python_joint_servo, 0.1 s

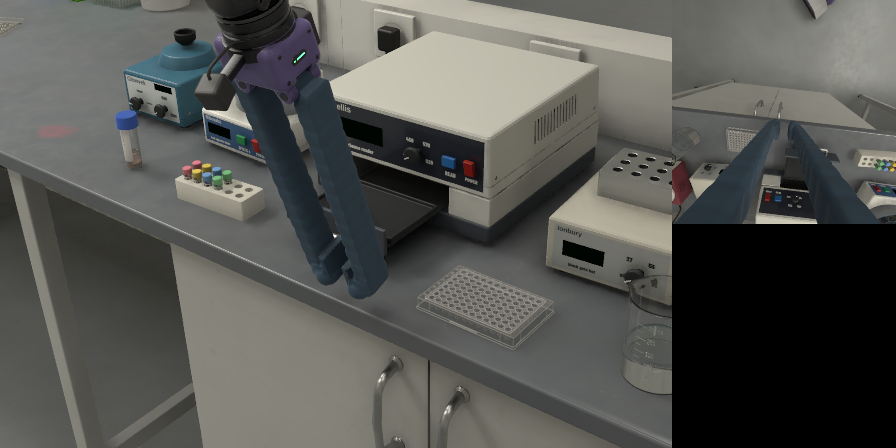R joints 56 53 94 10 16 -20, 536 -720 65, 21 -23 -95, 71 70 -1, 20. Torso joints 365. Camera -329 -662 621, 86 -5 -50, -9 -100 -5
arm.servo_j([0.980, 0.921, 1.641, 0.175, 0.274, -0.348])
arm.gripper.move(0.020)
torso.move(0.365)

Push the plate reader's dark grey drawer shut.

arm.servo_j([0.916, 0.928, 1.646, 0.111, 0.277, -0.224])
arm.gripper.move(0.017)
